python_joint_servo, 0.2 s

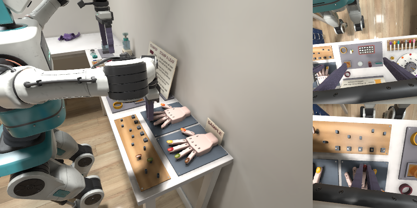R joints 100 36 -112 99 -84 73 -111, 468 -170 36, 0 0 -100, 16 99 0, 13. L joints 126 42 -100 105 -61 97 -118, 403 179 269, 0 0 -100, 0 100 0, 128. Torso joints 325. Base. Camera 214 -725 556, 37 72 -59, 89 -46 0
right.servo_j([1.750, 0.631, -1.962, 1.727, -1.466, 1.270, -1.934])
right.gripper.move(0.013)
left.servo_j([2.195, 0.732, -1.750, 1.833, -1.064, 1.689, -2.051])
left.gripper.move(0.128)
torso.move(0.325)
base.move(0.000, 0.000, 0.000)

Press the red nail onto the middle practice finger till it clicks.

right.servo_j([1.733, 0.626, -1.967, 1.717, -1.477, 1.257, -1.937])
right.gripper.move(0.000)
left.servo_j([2.193, 0.729, -1.751, 1.828, -1.064, 1.689, -2.054])
